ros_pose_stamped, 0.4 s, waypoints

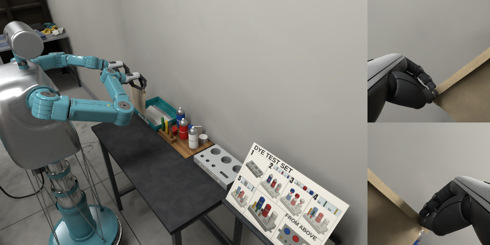R 552 -31 305, 43 -1 -90, 90 -2 43, 0, tips 12 43 123, 21 55 126, 4 56 124. L 556 171 305, 43 -1 -90, -90 2 -43, 0, tips 19 -49 122, 21 -64 124, 5 -48 125. Base. Camera -68 -1323 1038, 47 67 -57, 80 -60 -4
right_pose: {position: {x: 0.5517, y: -0.0315, z: 0.3049}, orientation: {x: 0.697, y: 0.683, z: 0.152, w: 0.157}}
right_gripper: {position: 0.0000}
right_thumb: {thumb_x: 0.0124, thumb_y: 0.0426, thumb_z: 0.1229}
right_index: {index_x: 0.0205, index_y: 0.0547, index_z: 0.1260}
right_middle: {middle_x: 0.0040, middle_y: 0.0561, middle_z: 0.1237}
left_pose: {position: {x: 0.5556, y: 0.1710, z: 0.3045}, orientation: {x: -0.683, y: 0.697, z: -0.155, w: 0.154}}
left_gripper: {position: 0.0000}
left_thumb: {thumb_x: 0.0187, thumb_y: -0.0494, thumb_z: 0.1218}
left_index: {index_x: 0.0213, index_y: -0.0638, index_z: 0.1240}
left_middle: {middle_x: 0.0045, middle_y: -0.0484, middle_z: 0.1248}
base: {forward: 0.0000, left: 0.0000, turn_left: 0.000}

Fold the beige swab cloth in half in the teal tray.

right_pose: {position: {x: 0.5516, y: -0.0315, z: 0.3047}, orientation: {x: 0.697, y: 0.683, z: 0.152, w: 0.157}}
right_thumb: {thumb_x: 0.0167, thumb_y: 0.0576, thumb_z: 0.1168}
right_index: {index_x: 0.0197, index_y: 0.0401, index_z: 0.1201}
right_middle: {middle_x: 0.0041, middle_y: 0.0545, middle_z: 0.1229}
left_pose: {position: {x: 0.5555, y: 0.1711, z: 0.3043}, orientation: {x: -0.683, y: 0.697, z: -0.155, w: 0.154}}
left_thumb: {thumb_x: 0.0169, thumb_y: -0.0601, thumb_z: 0.1169}
left_index: {index_x: 0.0209, index_y: -0.0600, index_z: 0.1226}
left_middle: {middle_x: 0.0048, middle_y: -0.0432, middle_z: 0.1221}
base: {forward: 0.0023, left: 0.0000, turn_left: 0.000}
